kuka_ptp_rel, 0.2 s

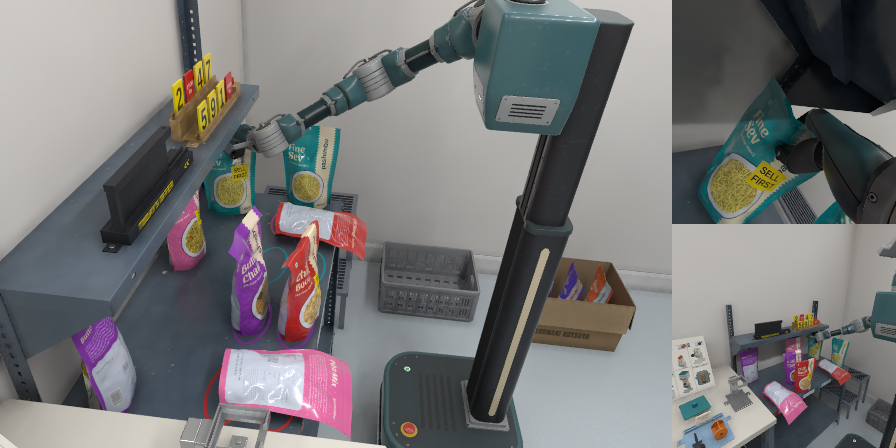R joints 52 27 -78 63 -6 -80 107, 688 -267 179, 31 -38 -87, 57 -67 49, 1, tips 19 47 121, 22 64 128, 4 62 126, -12 66 121, -27 82 109. Torso joints 789. Base. Camera 318 1054 850, 5 -83 -55, -99 -9 5

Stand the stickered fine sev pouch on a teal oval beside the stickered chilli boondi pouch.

PTP_REL {A1 -0.64, A2 6.02, A3 -0.49, A4 9.02, A5 0.54, A6 4.55, A7 -2.98}
GRIP(0.3)
